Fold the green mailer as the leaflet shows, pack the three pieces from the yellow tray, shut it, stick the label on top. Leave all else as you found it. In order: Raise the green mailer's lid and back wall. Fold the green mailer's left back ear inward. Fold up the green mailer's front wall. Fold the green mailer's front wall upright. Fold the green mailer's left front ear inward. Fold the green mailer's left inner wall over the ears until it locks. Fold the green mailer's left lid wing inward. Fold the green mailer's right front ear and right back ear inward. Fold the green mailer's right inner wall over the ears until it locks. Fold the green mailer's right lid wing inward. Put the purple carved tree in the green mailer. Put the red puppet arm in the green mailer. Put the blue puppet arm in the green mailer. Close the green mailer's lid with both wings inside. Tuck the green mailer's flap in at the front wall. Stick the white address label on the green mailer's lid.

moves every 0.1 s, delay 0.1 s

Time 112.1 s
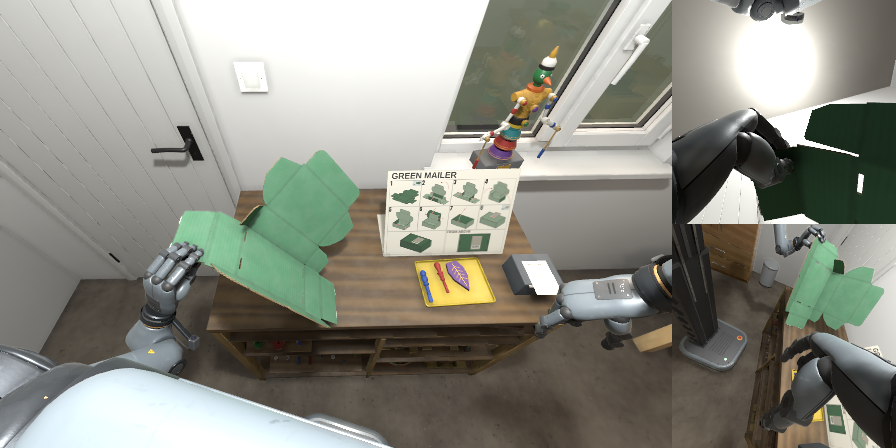C552 R600627291519597484411524539052t516499624i528593625m506544575r487540566e615585204 L427631334551482584496597524000t517462622i524449624m506449624r487449621e386593252 E515552

L484514502496498505500
L486511502497498505500
L492506501
L497502500499500501500
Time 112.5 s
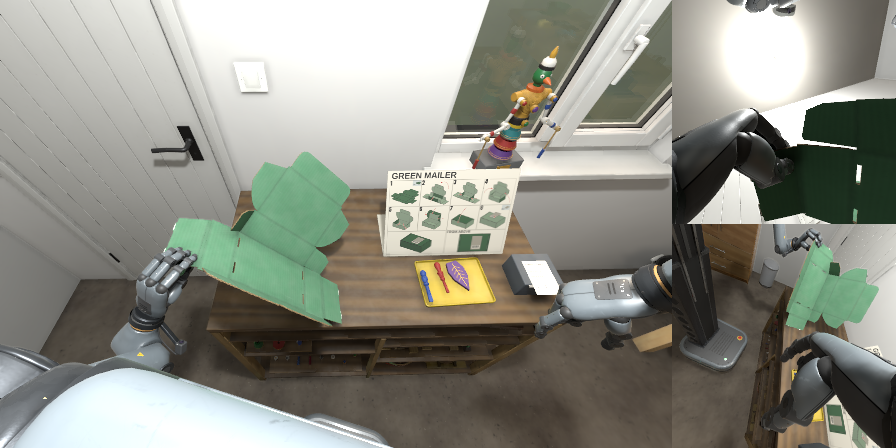C552 R600627291519597484411524539052t516499624i528593625m506544575r487540566e615585204 L421636335551489586489598519000t517462622i524449624m506449624r487449620e386593253 E515552

hold
hold
hold
R500502500 L500502500
R500506500e500506500 L500506500e500505502
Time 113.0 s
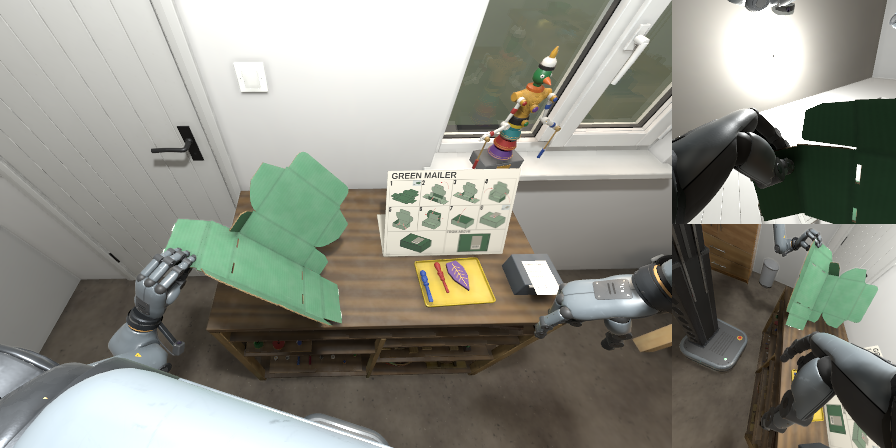C552 R600628291519597484411524539052t516499624i528593625m506544575r487540566e615585204 L421637335551490586489598518000t517462622i524449624m506449624r487449620e386593253 E515552

R500511500e500512500 L501511500e499510501
R500515500e500517500 L500515500e499515500
R500519500e500520500 L500519500e500519499
R500523500e500521500 L500522500t505477491i498519491m500508495r500505498e501523500
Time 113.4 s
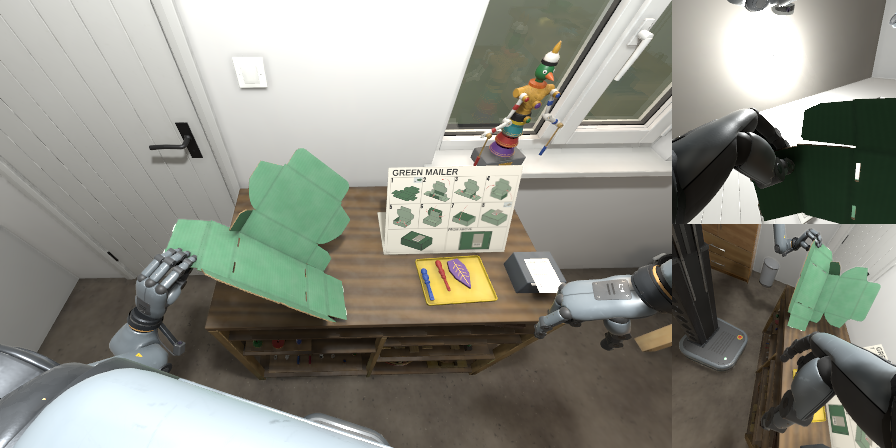C552 R600628291519597484411524539052t516499624i528593625m506544575r487540566e615586204 L421637335551490586489598518000t517462622i524449624m506449624r487449620e385594253 E515552

R500527500e499522500 L500526499e503526501
R500525500e499522500 L500525499e503524501
R500521500e500521500 L500522500e501522500
R500519500e500520500 L500519501e499520500
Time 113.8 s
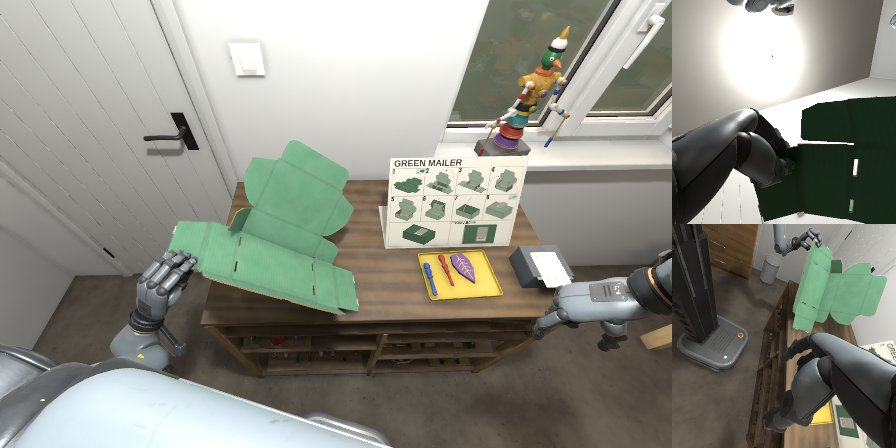C552 R600630291519597484411524539052t516499624i528593625m506544575r487540566e614587204 L421638334551490586489598518000t517463623i524449624m506449624r487450620e386595253 E515552

R500520500e500521500 L500520500e499520500
R500520500e500521500 L501520499e500521500
R500521500e500521500 L501521500e501522500
R500520500e500520500 L500520500e500521500
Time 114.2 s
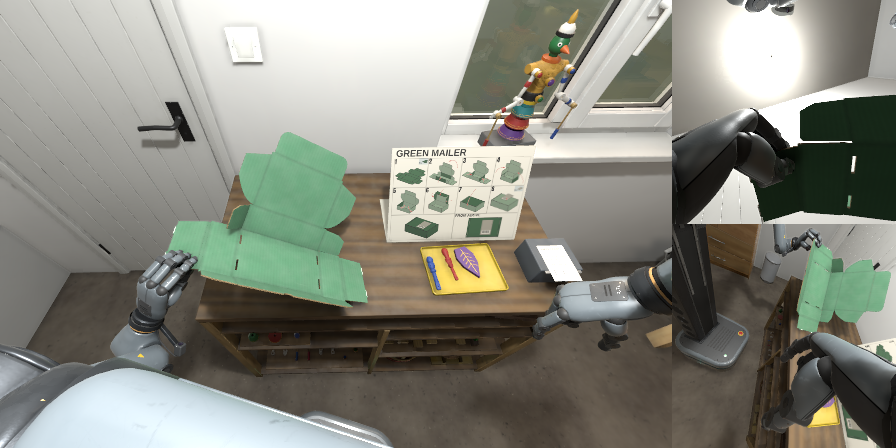C552 R600629291519597484411524539052t516499624i528593625m506544575r487540566e614587204 L421638335551490586489598518000t517463623i524449624m506450624r487450620e386595253 E515552

R500521500e500520500 L500520500e500520500
R500520500e500520500 L500520500e500520500
R500520500e500521500 L500520500e500521500
R500521500e500521500 L500521500e500521500
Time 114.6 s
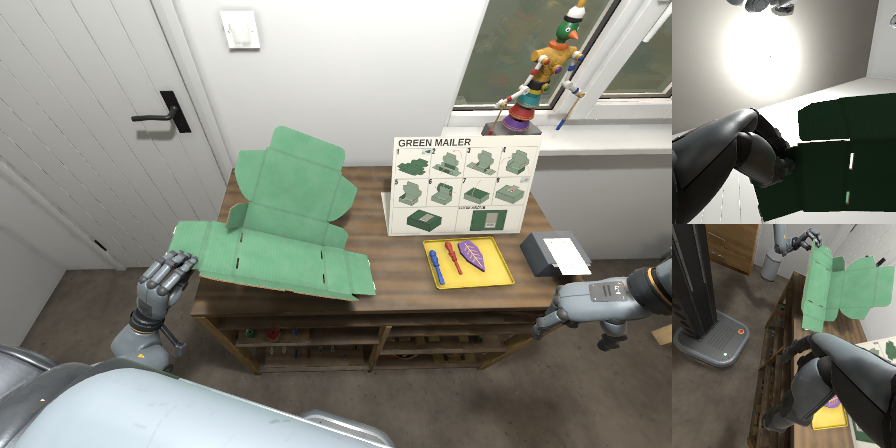C552 R600629291519597484411524539052t516499624i528593625m506544575r487540566e614587204 L421638335551490586489598518000t517463623i524449624m506450624r487451620e386595253 E515552

R500520500e500521500 L500520500e500520500
R500520500e500520499 L500520500e500520500
R500520500e500520500 L500520500e500520500
R500520499e500520500 L500520500e500520500
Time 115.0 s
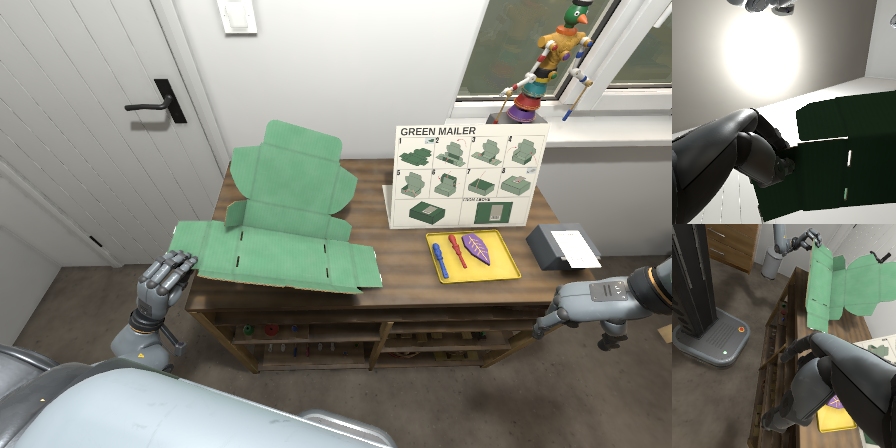C552 R600630291519597484411524539052t516499624i528593625m506544575r487540566e614587204 L421638335551490586489598518000t517463623i524449625m506450623r487451620e386595253 E515552

R500519500e500520500 L500519500t503477490i498520489m500507496e500520499
R500520500e500520500 L500520500e500520499
R500520500e500520500 L500520500e500520500
R500520500e500520500 L500520500e500520500
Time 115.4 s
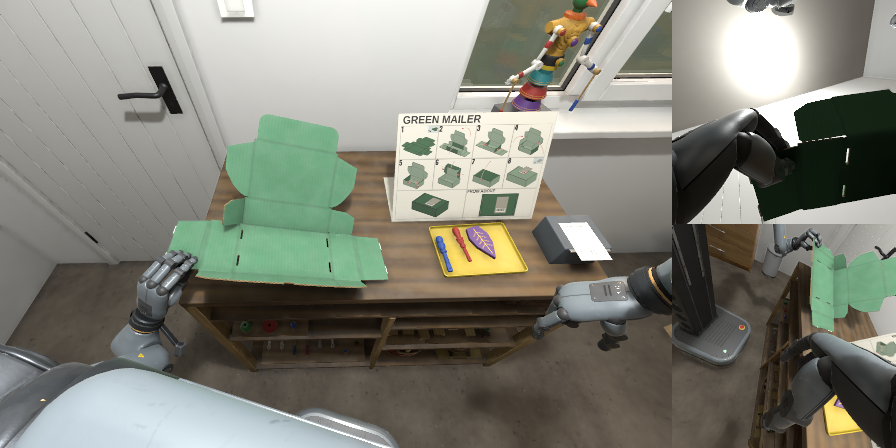C552 R600629291519597484411524539052t516499624i528593625m506544575r487540566e614587204 L421638335551490586489598518000t517463623i524449624m506450623r487451620e386595253 E515552

R500520500e500520500 L500520500e500520500
R500519500e500520500 L500519500e499519500
R500516500e500519500 L500516500e498517499
R500513500e501518500 L500513500e496514498
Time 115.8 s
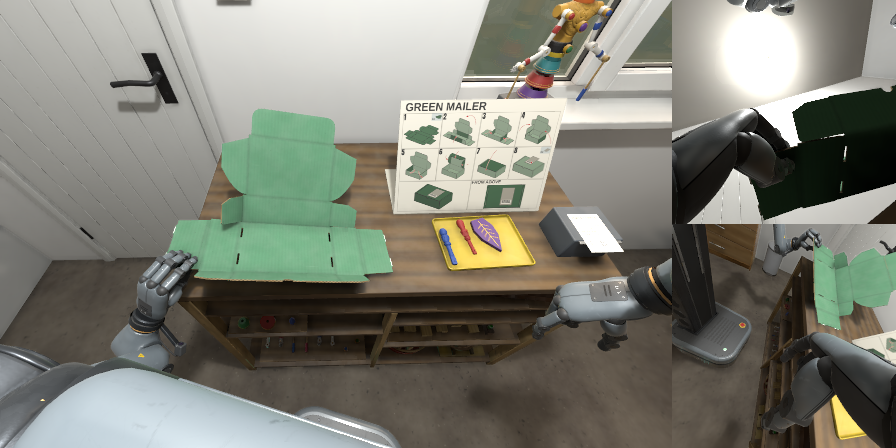C552 R600629291519597484411524539052t516499624i528593625m506544575r487540566e614587204 L421638335551490586489598518000t517463623i524449624m506450623r487451620e386594253 E515552

R500508499e501511500 L500508500e497508499
hold
R500501500
hold
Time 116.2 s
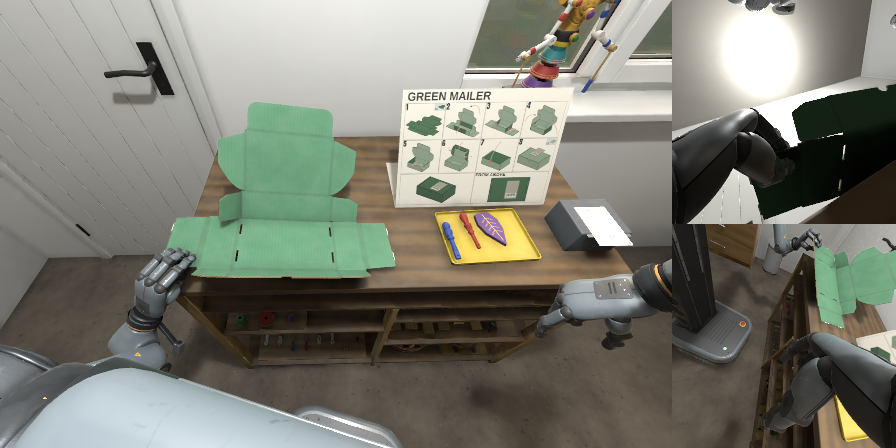C552 R600627291519597484411524539052t516499624i528593625m506544575r487540566e615585204 L421636335551490586489598518000t517463623i524449624m506450623r487451620e385592253 E515552

hold
hold
L506504494500502500500
L511508489499503499500
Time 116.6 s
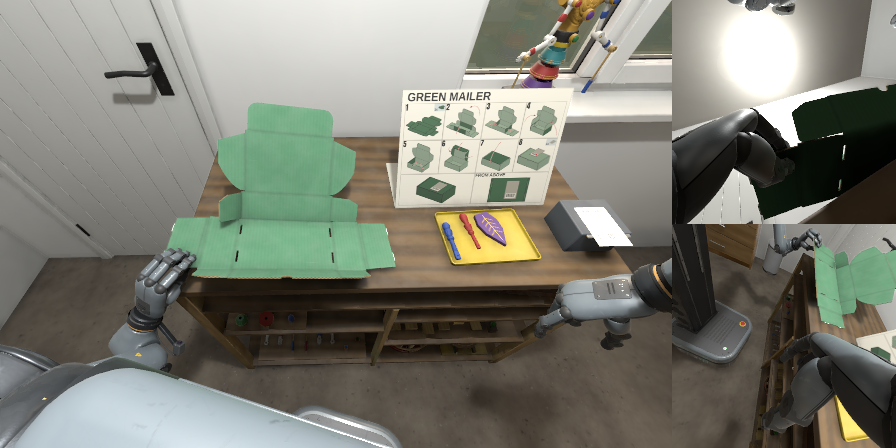C552 R600628291519597484411524539052t516499624i528593625m506544575r487540566e615585204 L421637334551490585489598518000t517463623i524449624m506450623r487451620e385592253 E515552

L513511486499504499500
L514511485499504499500m500506496r500502499
L515511486499504498500
L515511486498504498500
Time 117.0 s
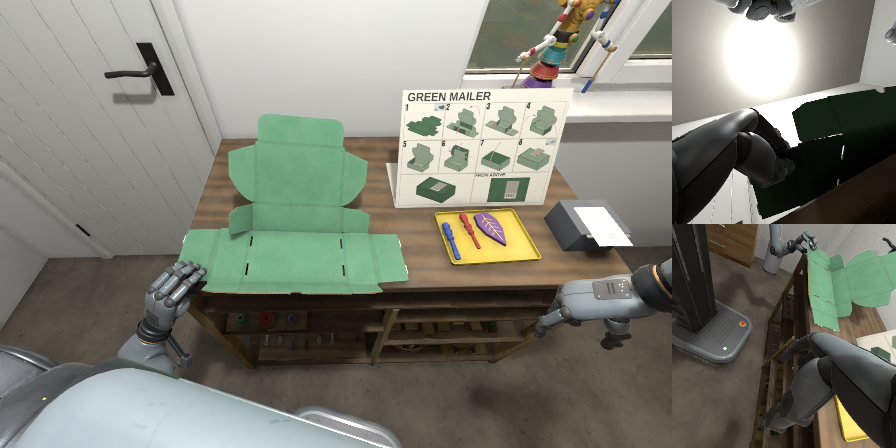C552 R600628291519597484411524539052t516499624i528593625m506544575r487540566e615585204 L428642327556490582493598517000t517463623i524449624m506450623r487451620e388596251 E515552

L515512488498504499500
L515514489498502498500
L515515492498501498500
L515516494497500498500
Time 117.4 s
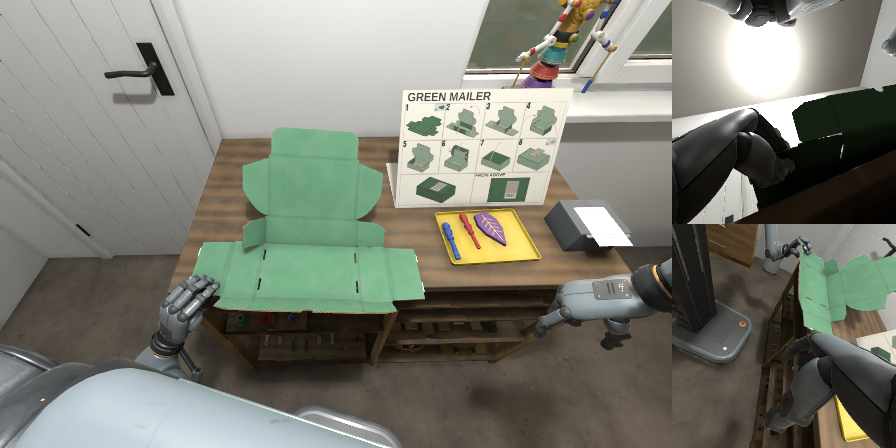C552 R600628291519597484411524539052t516499624i528593625m506544575r487540566e615585204 L435648322559491581496599514000t517463623i524449624m506450623r487451620e391600250 E515552

L514515495497499498500
L511513496498499498500
L507508498
hold
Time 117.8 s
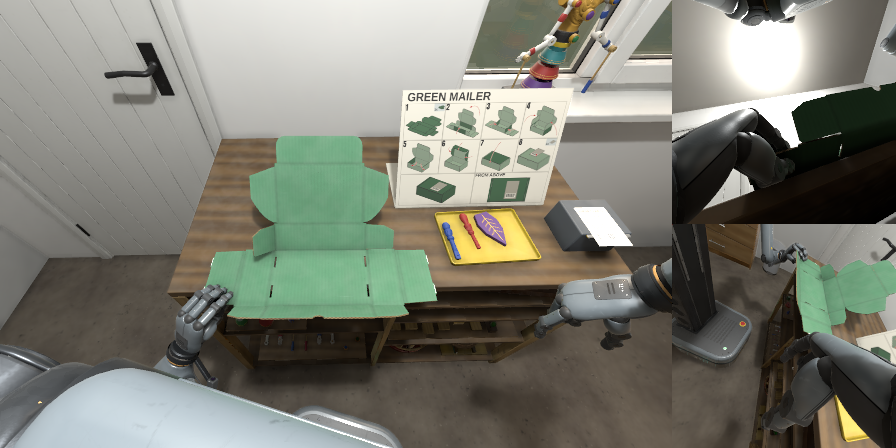C552 R600628291519597484411524539052t516499624i528593625m506544575r487540566e615585204 L440653321557492582498599511000t517463623i524449624m506450623r487451620e395604250 E515552

hold
hold
Lt503477490i498520489m500506497r500501500
hold
L499500500
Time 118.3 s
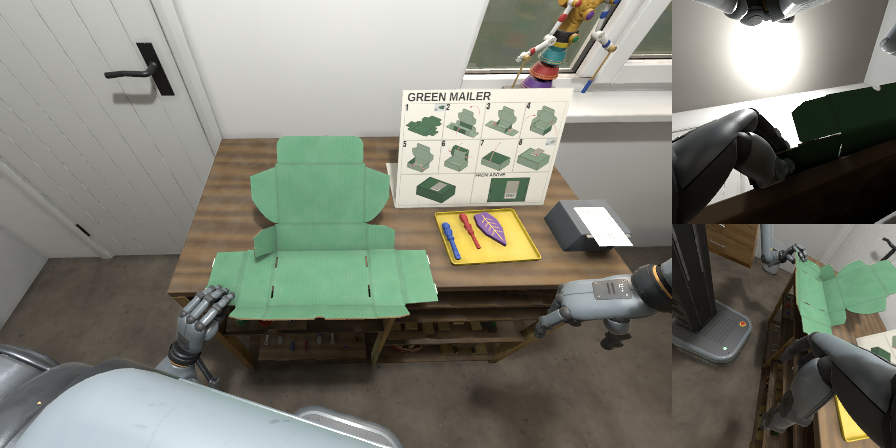C552 R600628291519597484411524539052t516499624i528593625m506544575r487540566e615585204 L440653321557492581498599511000t517463623i524449624m506450623r487451620e395604250 E515552

hold
hold
hold
R490499506499503502500t500495500i500505500 Lt501488496i499510495m500503498
R479498513498506504500t500490499i501510500 L500501500t500499500i500501500m500501500r500501500
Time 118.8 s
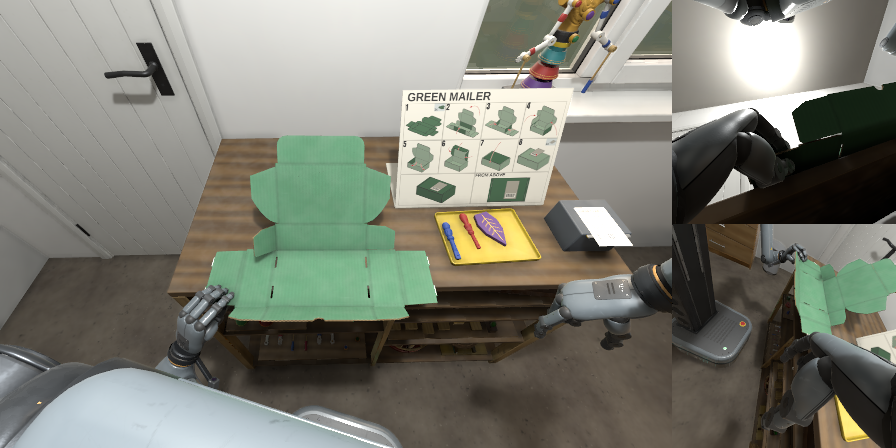C552 R599628291519597483411524540053t516499624i528593625m506544575r487540566e615586205 L440653321557492582498599511000t517463623i524449624m506450623r487451620e395604250 E515552

R470497520498510506500t501489498i501511499 Lt500501500i500499500m500499500r500499500
R463496524497513507500 L500502500t500501500i500499500m500498500r500498500
R459495527496514509500 Lt500501499i500498499m500497499r500497500
R457494529497515510500t500499500 L499501499499499499500t500502500i500498500m500497500r500496500
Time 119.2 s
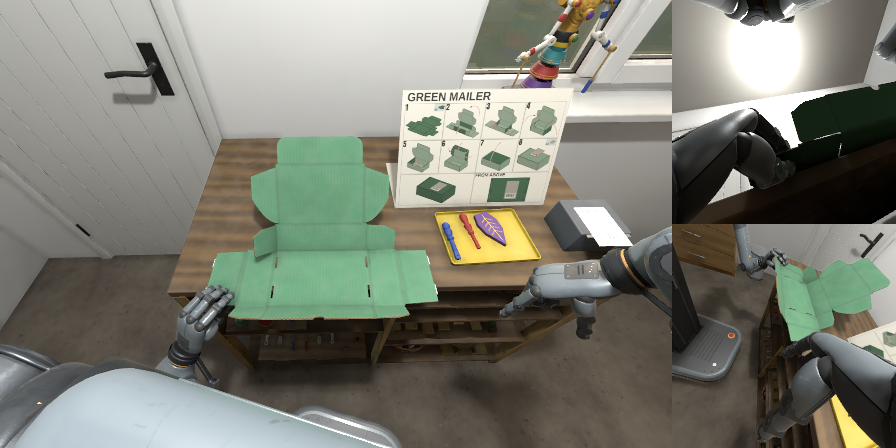C552 R585626300506597477417518553070t517488622i529605624m506544575r487540566e614591216 L440654321557492581498599511002t517466623i524447624m506448623r487450620e396605250 E515552

R456494529497515510500 L497501497t500509500i501488500m500489501r499489500
R455495526497515509500 L495501493499500500500t500514500i502483500m500485501r499484501
R454497519500514509500 L491500488498500501500t500517501i502481501m500482501r498481501
R453498511502513509500e483520502 L487499484497500500500t500517501i502482501m500480501r498481501
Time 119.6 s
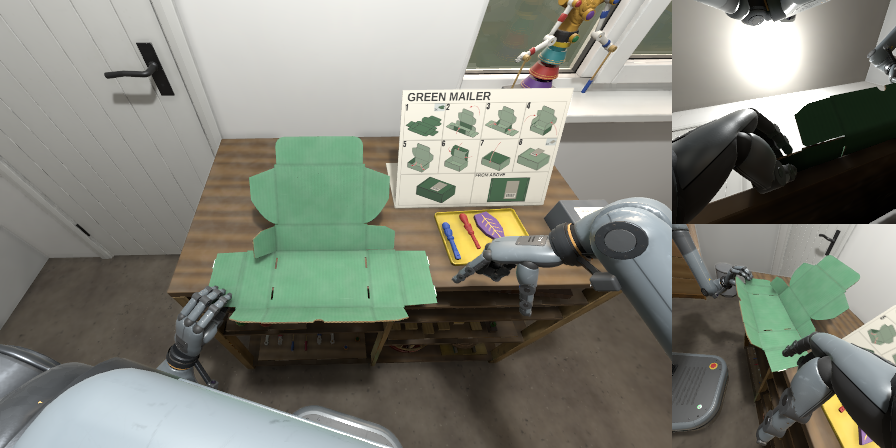C552 R564623312487595473429510569071t517487622i529606624m506544575r487540566e609598226 L438654318557493582499600509026t517476623i525433624m506435624r486436621e395603247 E515552

R452499503504512508500e481521494 L485498482497500500500t500518500i502483500m500481500r498481500
R452500498506512507500 L485498482495500499500t500518500i502483500m500481500r499484500
R452501496506511507500 L486495486492500498500t500517500i502483500m500482500r498482500e486482492
R453502496506511507500 L487492492490500498500t500517498i502484500m500482500r499484500
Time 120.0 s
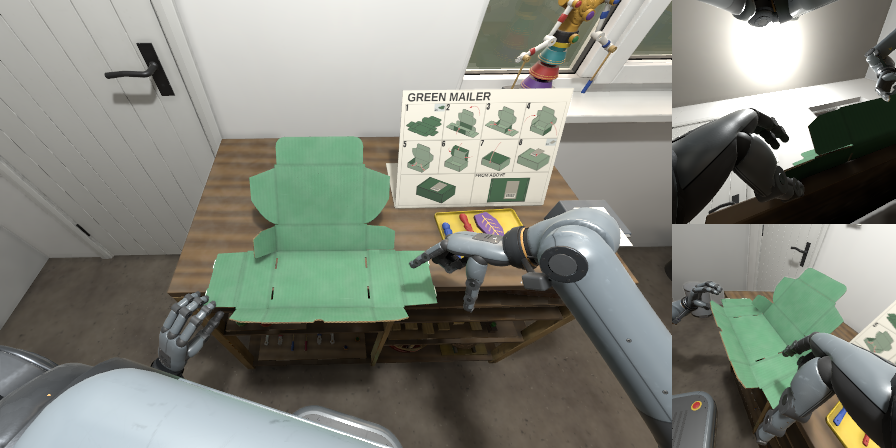C552 R546623315473594481440499580071t517487622i529606624m506544575r487540566e603604224 L432654312557498582499600503066t517496624i527413625m506413625r484415621e392600244 E515552

R453504495506511507500 L489490498488499497500i501488499m500486500r499486500
R453506492507510506500 L491488502486498497500i501493498r499491499
R455508488509509505500 L492487503486499497500r499494499
R456511486510509505500 L492487503487499496500
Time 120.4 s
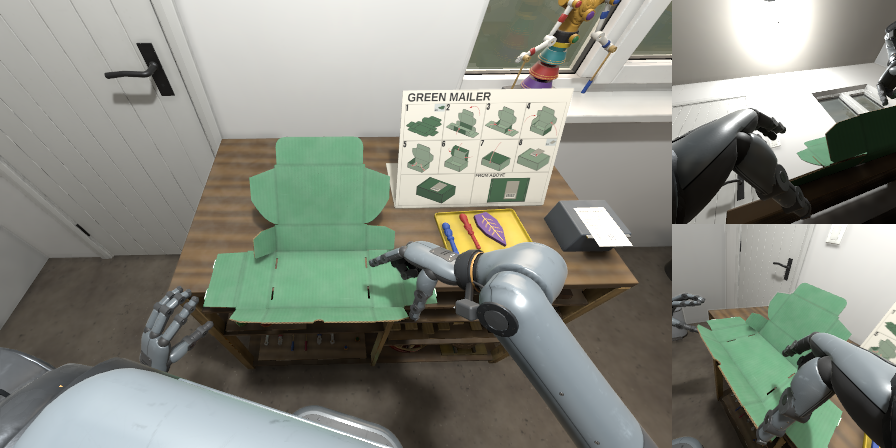C552 R522625312460592497456484588071t517487622i529606624m506544575r487540566e589614214 L427649311556513582503598482096t517512622i529397624m506394625r482395621e382585241 E515552

R456513484510508504500e456515462 L492488503487499496500
R456514483511508504500 L492488504486499497500
R458514484510508504500 L492488504486499497500
R459515486509508503500 L492488504487498496500
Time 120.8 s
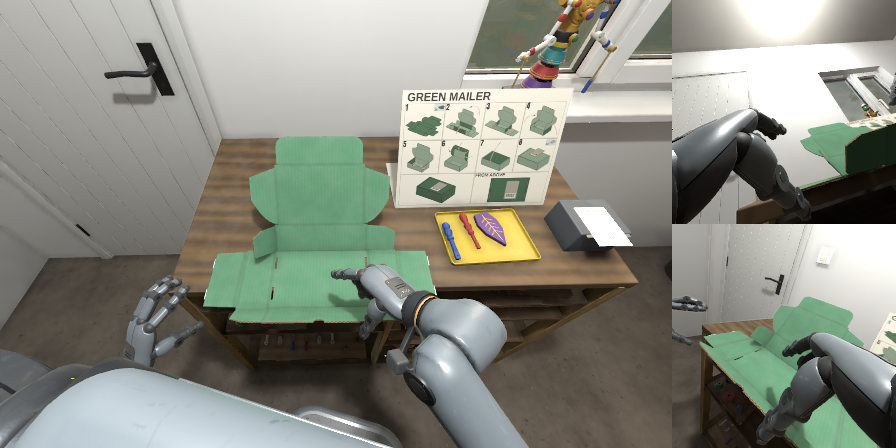C552 R504629307455588514468469590071t517487622i529606624m506544575r487540566e574618202 L424645312556526579507593464096t517513622i529398625m506393625r482393621e378575241 E515552

R465516494507507502500 L492488504487498496500
R471518503505506501500 L492488504486499497500
R475520511503506501500 L493488505487499497500
R479520515501505500500 L494489505488499497500e496468522
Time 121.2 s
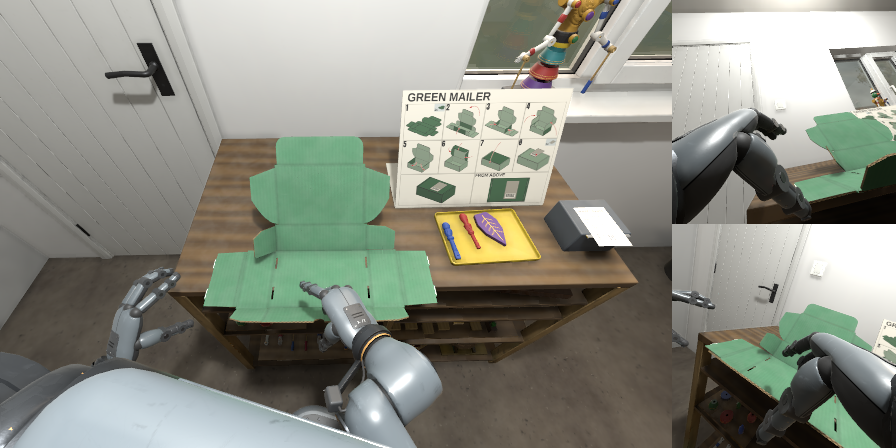C552 R487637307455584530480458589071t517487622i529606624m506544575r487540566e549617191 L420640314556541572513581443096t517513622i529398625m506393625r482393621e373557247 E515552

R483517514500504500500 L494490504489499497500e499469528
R488514512500503500500 L495492503491499498500e501475528
R494508507 L498495501495499499500
L500498500
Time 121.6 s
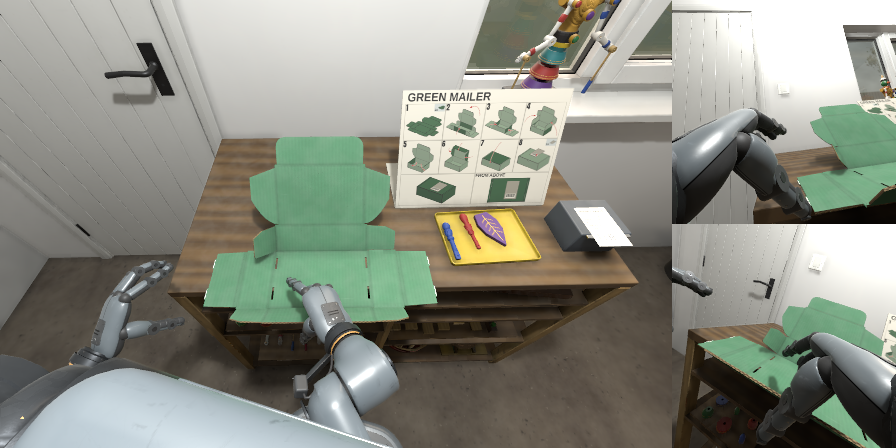C552 R480644312457584532485458589071t517487622i529606624m506544575r487540566e540618193 L417636315556550566517571431096t517513622i529398625m506393625r482393621e373546258 E515552

R500500499
hold
hold
hold
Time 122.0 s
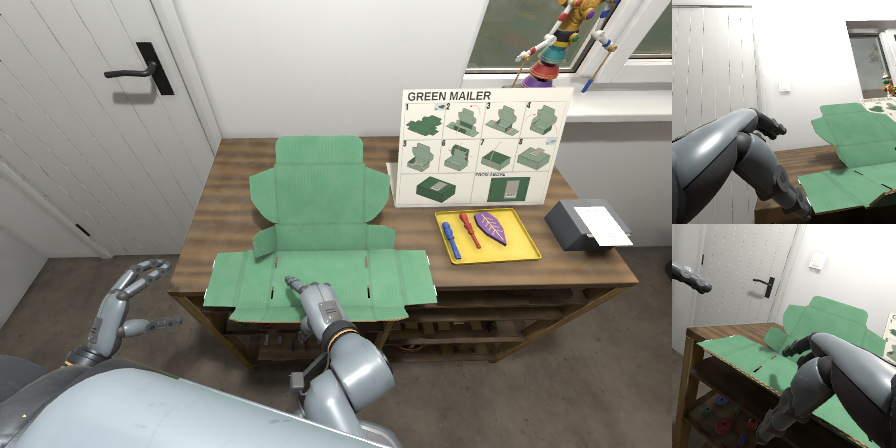C552 R480644313457584533485458589071t517487622i529606624m506544575r487540566e539617194 L417636315556550566517571431096t517513622i529398625m506393625r482393621e373546258 E515552

hold
L501500501
hold
L500500500
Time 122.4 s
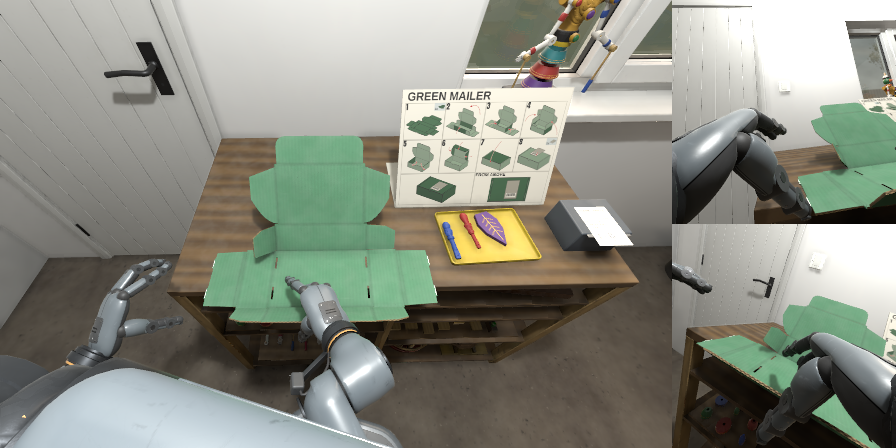C552 R480644313457584532485458589071t517487622i529606624m506544575r487540566e539617193 L417636315556550566517571432096t517513622i529398625m506393625r482393621e373546258 E515552

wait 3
Lm500513500r501506501
Lm500541489r503535498
Lm500556467r505561474
Lm500544454r504553453
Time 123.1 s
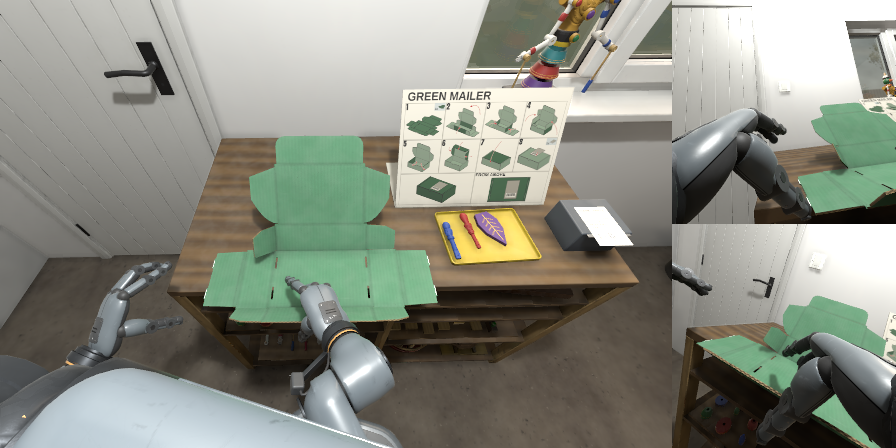C552 R480644313457584532485458589071t517487622i529606624m506544575r487540566e539617193 L417636315556550566517571432085t517513622i529398625m506424619r484418621e373546258 E515552

Lm500520464r501527452
Lm500505483
Lm500501494r500501490
Lr500500497
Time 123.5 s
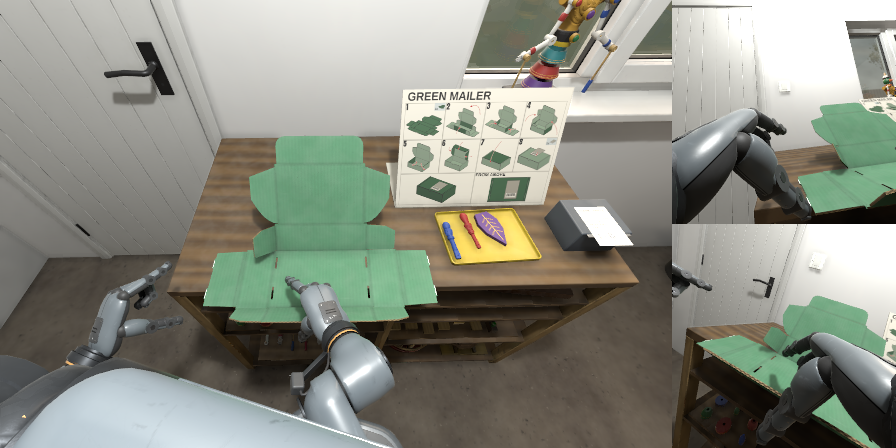C552 R480644313457584532485458589071t517487622i529606624m506544575r487540566e539617193 L417636315556550566517571432069t517513622i529398625m506456576r487460569e373546258 E515552

hold
L501500501
L504501503499501500500
L508503505498501500500
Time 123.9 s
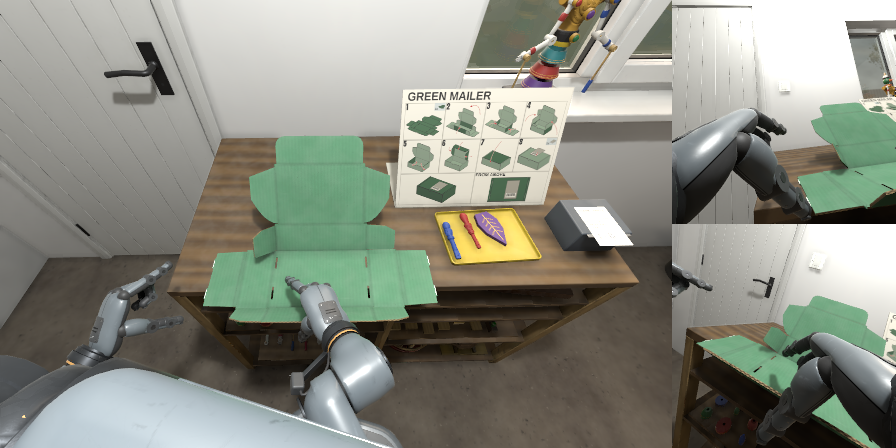C552 R480644313457584532485458589071t517487622i529606624m506544575r487540566e539617193 L418636316557550565517570431069t517513622i529398625m506456575r487460567e373546258 E515552

L512505508497502500500e499504494
L515507511496503500500e499506491
L518508513495504500500e499507492
L521507515494505500500e499509494
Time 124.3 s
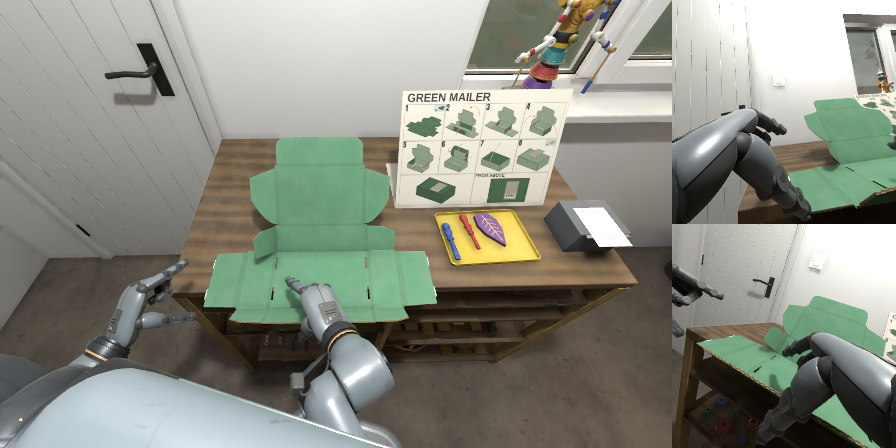C552 R480644313457584532485458589071t517487622i529606624m506544575r487540566e539617193 L425640320559554560514566426069t517513622i529398625m506456575r487460567e373550255 E515552

L524506518493506501500e500510492
L525505519493506502500e500510491
L525502519493507503500e501512490
L525500520492508503500e501512488
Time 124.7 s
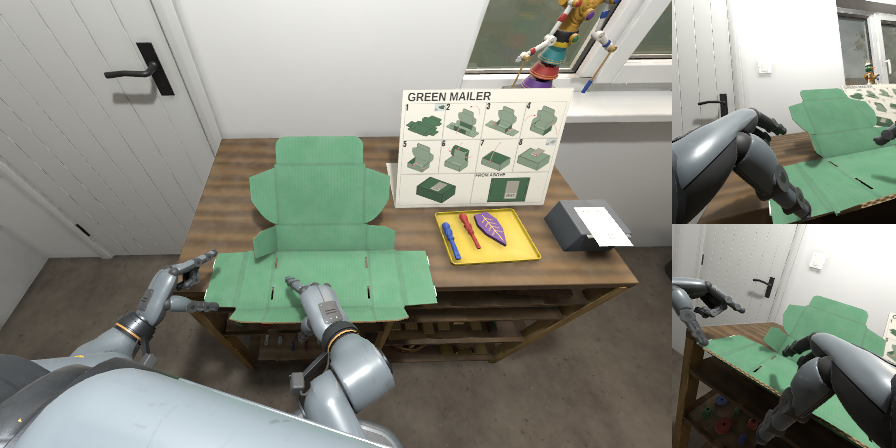C552 R480644313457584532485458589071t517487622i529606624m506544575r487540566e539617193 L436642328563561548505559419069t517513622i529398625m506456575r487460567e373555250 E515552

L523498519492508504500e502514487
L520495518492508505500e503515487
L517493517492508505500e503515486
L512491514492508506500e504515486
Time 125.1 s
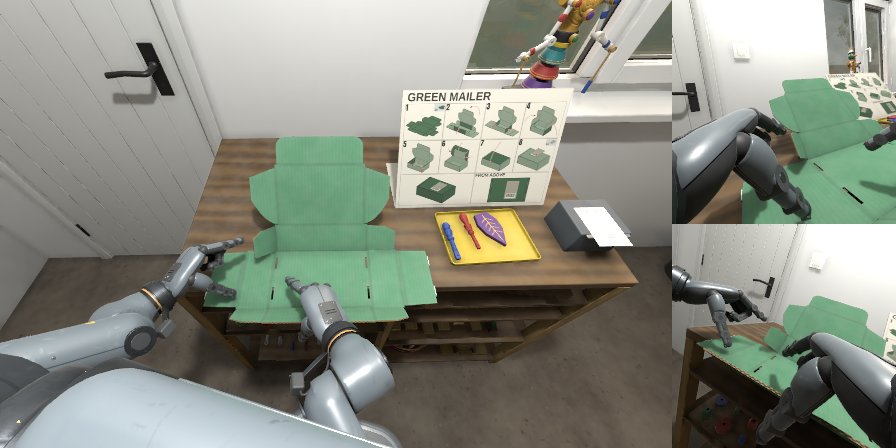C552 R480644313457584532485458589071t517487622i529606624m506544575r487540566e539617193 L445640335564570532491548413069t517513622i529398625m506456575r487460567e374562245 E515552

L508488511492508508500e505515485
L502487508492508509500e505515485
L497486505491508509500e506515486
L492486502491507509500e507516486
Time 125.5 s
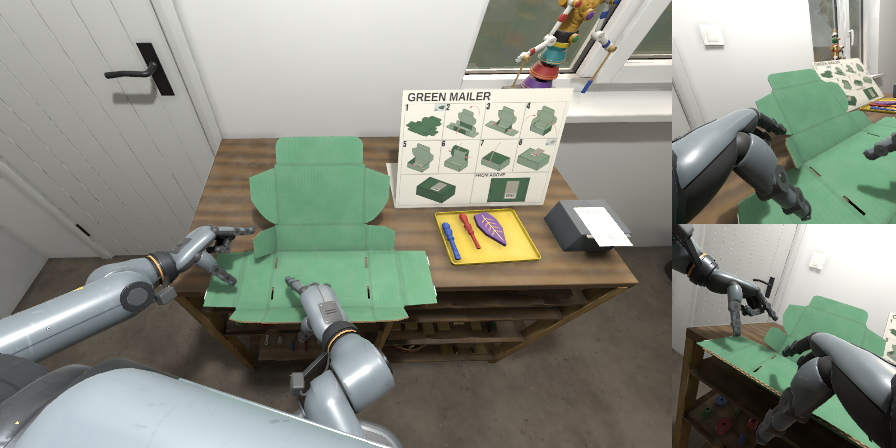C552 R480644313457584532485458589071t517487622i529606624m506544575r487540566e539617193 L447635339557581515474535410069t517513622i529398625m506456575r487460567e376568238 E515552

L488487498492505510500e507514485
L484486495492505510500e508514487
L481487492491504510500e508513488
L480487490491504509500e507512489
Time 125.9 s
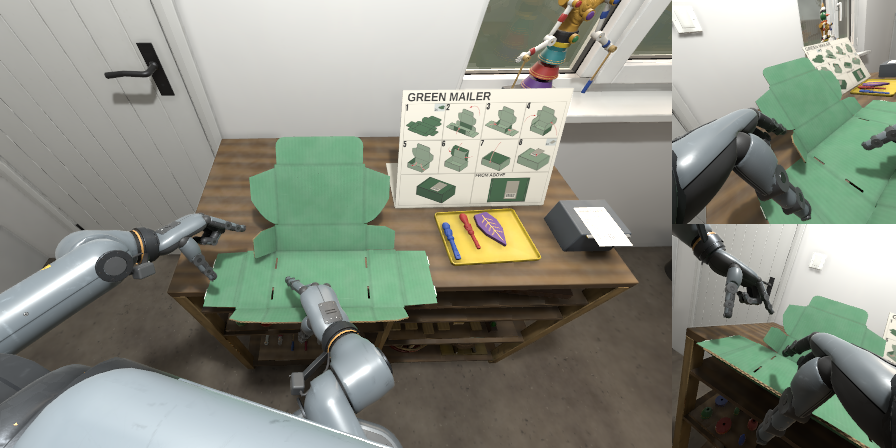C552 R480644313457584532485458589071t517487622i529606624m506544575r487540566e539617193 L439629337545589501463519409069t517513622i529398625m506456575r487460567e379575232 E515552

L479488488492503509500e507511490
L479490487492502508500e507510491
L479491486492501508500e507509492
L482491486493501507500e506507493
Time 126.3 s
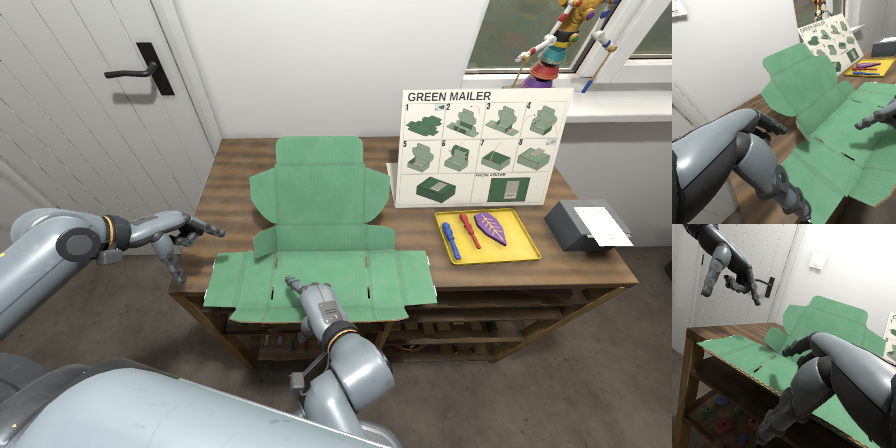C552 R480644313457584532485458589071t517487622i529606624m506544575r487540566e539617193 L429625331533594489459504409069t517513622i529398625m506456575r487460567e383579228 E515552

L484493487494501506500e505506495
L487495490495501504500e504505496
L491496492496500503500e503503498
L494497495e501501498
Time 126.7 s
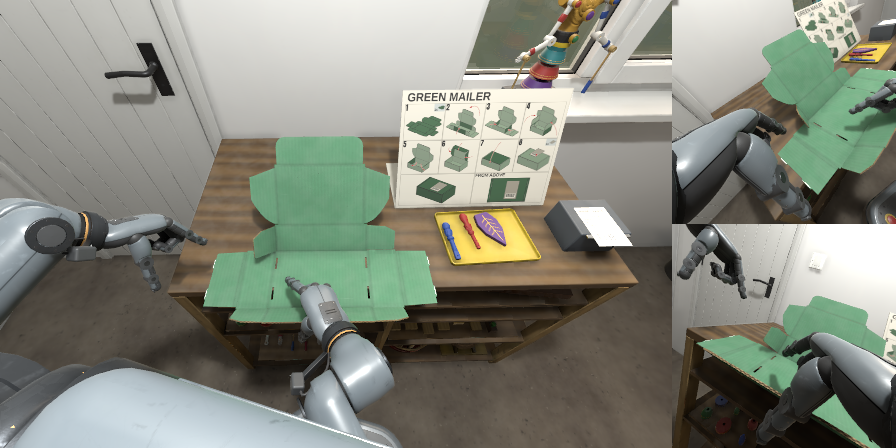C552 R480644313457584532485458589071t517487622i529606624m506544575r487540566e539617193 L423622326526595482459494409069t517513622i529398625m506456575r487460567e385581225 E515552

L497499497499500501500e500500500
Le500500501
hold
hold
hold
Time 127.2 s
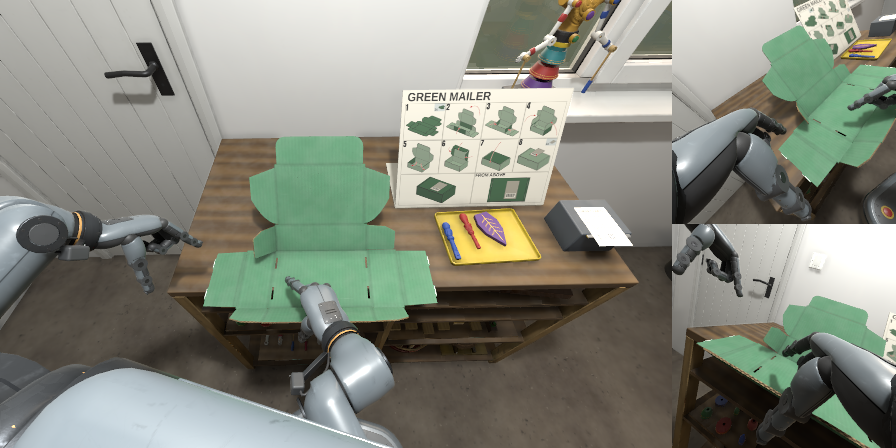C552 R480644313457584532485458589071t517487622i529606624m506544575r487540566e539617193 L422622325525595481459493409069t517513622i529398625m506456575r487460567e385581225 E515552

Re512504505
R501500500e527508513
R501500501e534509518
R501499501e536508521
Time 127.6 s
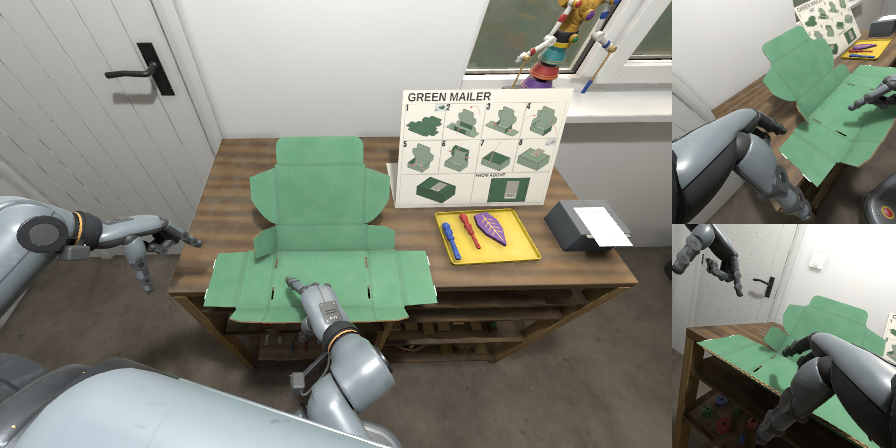C552 R480644313457584532485458589071t517487622i529606624m506544575r487540566e549620198 L422622325526595481459493409069t517513622i529398625m506456575r487460567e385581225 E515552

R501499501500501500500e536507524
Re536505526
Re535502529
R501500501e535499532
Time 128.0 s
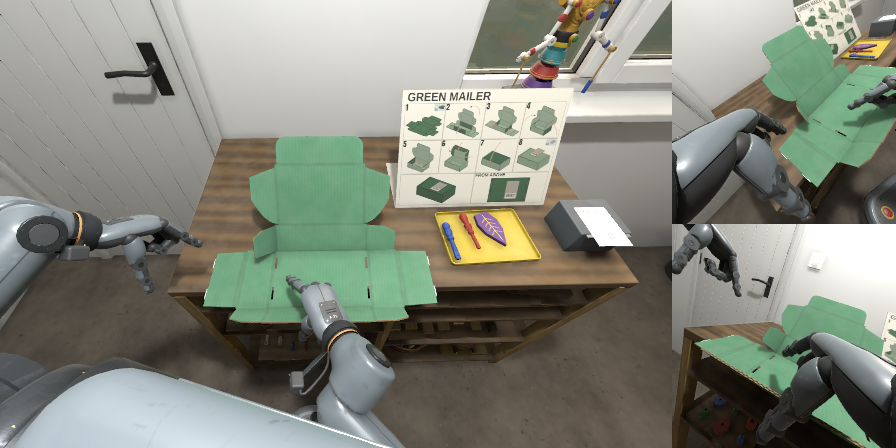C552 R480644313457584533485458590071t517487622i529606624m506544575r487540566e565622209 L422622325526595481459493409069t517513622i529398625m506456575r487460567e385581225 E515552

Re527498527 L503501501501503501500t500493502i500503501
R501500501500501500500 L509503504503507503500
R501499501500503500500e500500501 L513505505505511505500i500503500
R500499501500503500500 L516507505506514507500t500491502i500505501r500500499
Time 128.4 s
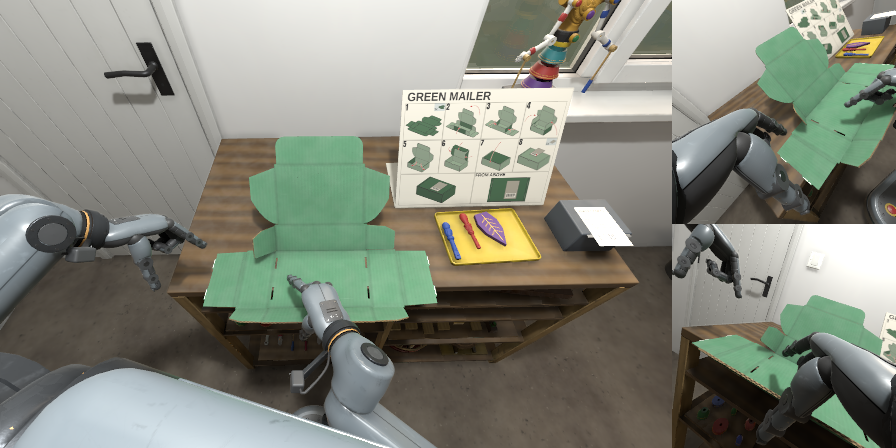C552 R480644313458584533487458590071t517487622i529606624m506544575r487540566e571622215 L425623326521596483452495412062t517507623i528401626m506456575r487460567e384581226 E515552

R501499501500502500500 L517508505506515507500t500499500i500498499r500501500
R502499501500503500500 L517507505506516507500t500495501i500499500r500500499
R501498501500503500500 L517507504507516507500t500484502i499511502m500500497r500500498
R500499501500503500500 L517507503507515507500t501470501i498526501r500500497
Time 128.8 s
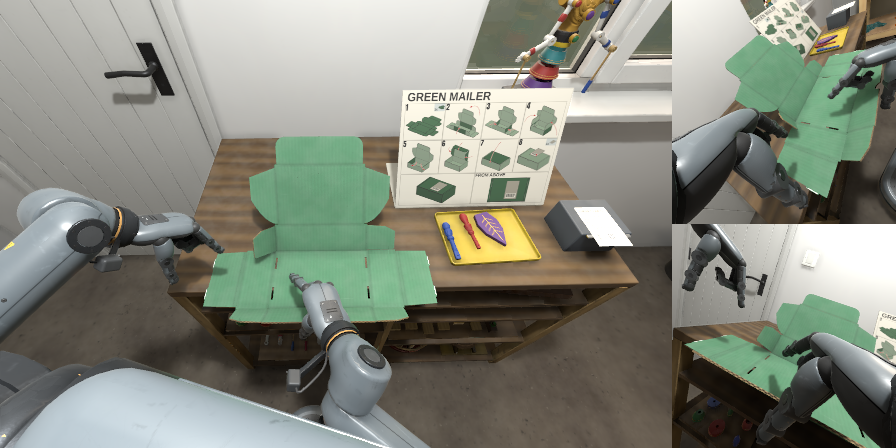C552 R481644313459584535491458590071t517487622i529606624m506544575r487540566e569622214 L431626328507599488433496425054t517502625i528406627m506456575r487460566e381581232 E515552

R501499501 L517506503507515507500t501472500i498526500m500500497r500500497
R501499501500502500500 L517506502506515507500m500500497r500500497
R501499501499503500500 L518506503506515507500t499527498i502475497m500500503r500500503
R501499501499503500500 L518507503507515507500t499497498i500505497
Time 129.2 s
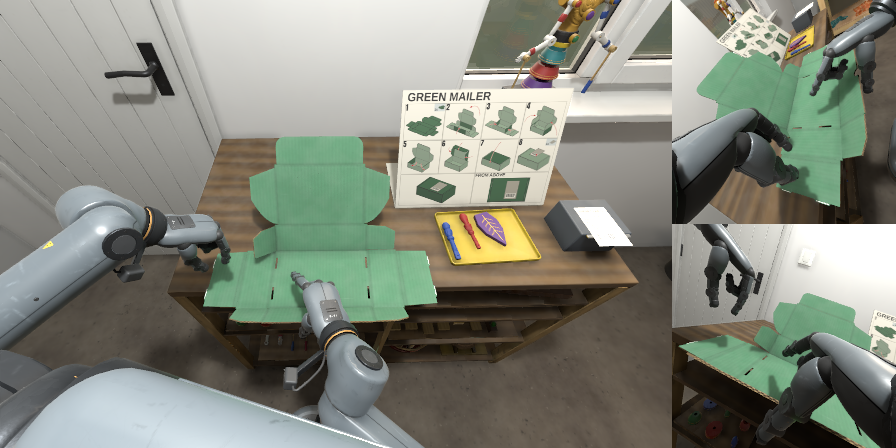C552 R481643314460584536495459591071t517487622i529606624m506544575r487540566e567622213 L440630330494600500417495445021t517479626i526426628m506456571r487460563e379579241 E515552

R501498501500503500500 L518506503507515507500t500497497i500506497
L519506503507516507500t500495498i499506498
R501499501500502500500 L521508503506515506500t500509499i501490499
R501499501500503500500 L523511503505513506500t500516500i502484500
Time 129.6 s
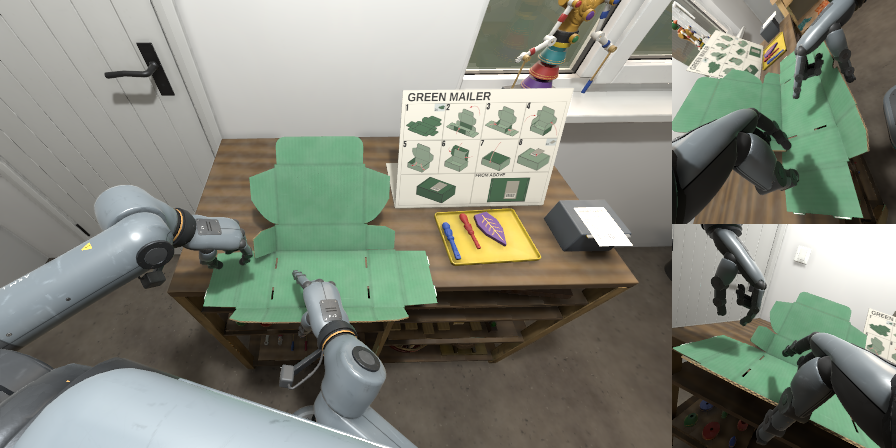C552 R482642314462584537498459591071t517487622i529606624m506544575r487540566e565623212 L448633332485598513407490465023t517481624i526426625m506456575r487460567e378578250 E515552

R501499501500503500500 L524517502504510504500t500517500i502483500
R501500501500502500500 L523526501503505502500t500518500i502483500
R501499501500502500500 L517530501t500514500i501487500
R501499500500502500500 L509527500
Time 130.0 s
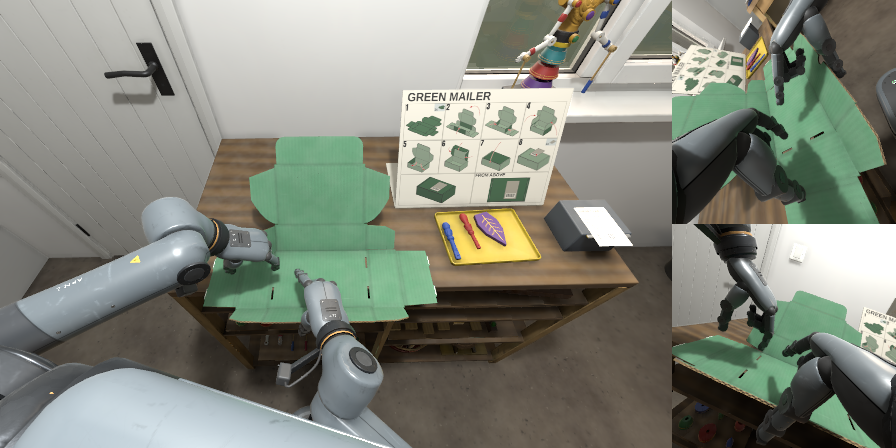C552 R482642315463584539501459591071t517487622i529606624m506544575r487540566e564623211 L456641332482597518404487474053t517500624i528406625m506456575r487460567e379581256 E515552

R501499500500502500500 L503523499
R500499501499502500500 L500520499
R500499501499502500500 L500515500
L499509500
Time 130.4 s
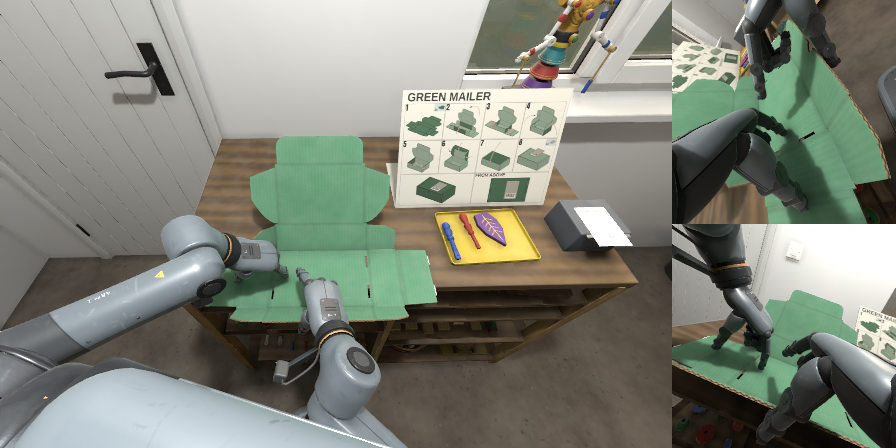C552 R483642316464585539504459591071t517487622i529606624m506544575r487540566e562623211 L459650333484597520404489473060t517506624i528403625m506456575r487460567e382586257 E515552

hold
R500501502500500500500 L498509500498500502500
Li500498499
hold
